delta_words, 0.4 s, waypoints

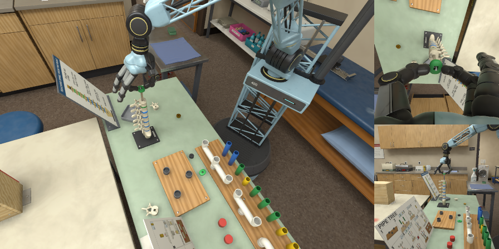R -157 561 636, -9 99 -5, -84 -10 -54, 23, tips 0 -27 158, 30 100 174, 0 20 160, -30 100 173. Base. Camera 934, 6 78 62, 100 -8 0

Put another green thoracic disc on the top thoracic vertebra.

R down 44 away 1 tipaway 0 close 15t500503499i500500500m500494497r500500500 B500500500
